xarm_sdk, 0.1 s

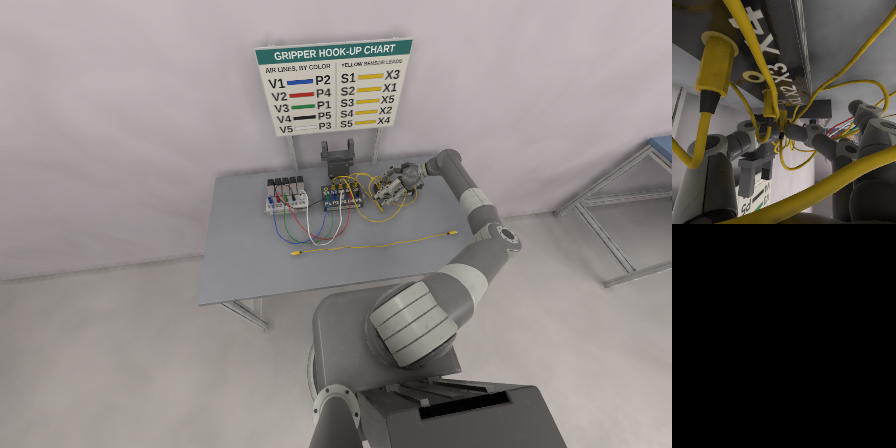R 687 -166 919, 26 75 -60, -95 32 0, 5, tips 0 -17 159, 30 93 177, 0 11 161, -30 94 177. Base. Camera 7 146 1763, 51 -8 -86, -15 -99 0
arm.set_servo_cartesian([687.1, -166.3, 919.3, -179.6, 53.0, -108.6])
arm.set_gripper_position(26)
arm.move_thumb(0.0, -17.5, 159.0)
arm.move_index(30.3, 92.9, 176.6)
arm.move_middle(0.0, 10.5, 161.4)
arm.move_ring(-30.3, 94.4, 176.6)
base.move(0.0, 0.0, 0.0)

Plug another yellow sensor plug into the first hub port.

arm.set_servo_cartesian([690.0, -167.8, 918.2, -179.7, 53.1, -108.6])
arm.set_gripper_position(0)
arm.move_thumb(0.0, -2.5, 150.0)
arm.move_index(30.3, 94.3, 176.1)
arm.move_middle(0.0, -11.5, 146.4)
arm.move_ring(-30.3, 93.6, 177.5)
base.move(-0.2, 0.0, 0.0)
